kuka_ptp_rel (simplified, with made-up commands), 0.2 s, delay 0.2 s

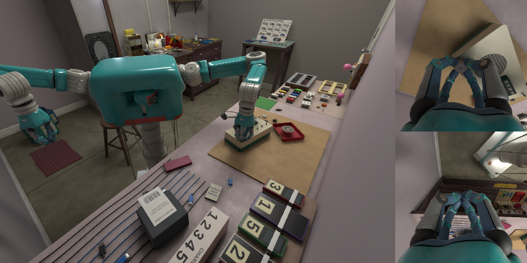R joints 106 90 -83 124 113 -88 -33, 369 -318 177, 0 1 -100, 3 100 1, 5, tips 0 -9 124, 9 0 124, 0 9 123, -9 0 123. L joints 60 96 -54 114 -81 85 -114, 394 436 84, 0 0 -100, -85 -52 0, 19, tips 0 16 123, 17 0 123, 0 -16 123, -15 0 123. Torso joints 337. Base. Camera 984 138 598, -79 13 -60, 18 98 -2

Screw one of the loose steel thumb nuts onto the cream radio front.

R: PTP_REL {A1 0.00, A2 -0.07, A3 -0.01, A4 -0.06, A5 -0.01, A6 -0.01, A7 0.01}
R: GRIP(4.1)
L: PTP_REL {A1 -0.34, A2 -0.31, A3 -0.05, A4 -0.05, A5 -0.28, A6 -0.21, A7 -2.47}
L: GRIP(1.8)
L: SET_thumb({thumb_x 0.0, thumb_y -2.1, thumb_z -2.3})
L: SET_index({index_x -2.9, index_y 0.0, index_z -2.7})
L: SET_middle({middle_x 0.0, middle_y 2.7, middle_z -3.1})
L: SET_ring({ring_x 2.4, ring_y 0.0, ring_z -2.4})
